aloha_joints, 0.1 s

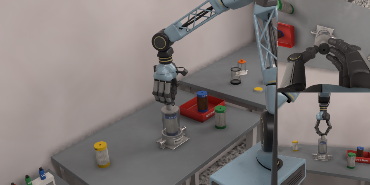R joints 49 31 59 110 -31 58 -81, 648 -35 231, -1 0 -100, -26 97 0, 31, tips 0 -27 176, 30 21 177, 0 27 179, -30 21 177. Torso joints 468. Camera -480 936 966, 74 -53 -42, -62 -78 -11
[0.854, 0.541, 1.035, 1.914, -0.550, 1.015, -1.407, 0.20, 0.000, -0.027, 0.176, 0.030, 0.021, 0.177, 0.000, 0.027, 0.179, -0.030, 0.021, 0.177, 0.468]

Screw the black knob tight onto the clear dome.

[0.786, 0.484, 0.922, 1.918, -0.459, 0.978, -1.032, 0.11, 0.000, -0.018, 0.173, 0.030, 0.021, 0.177, 0.000, 0.020, 0.177, -0.030, 0.020, 0.177, 0.468]
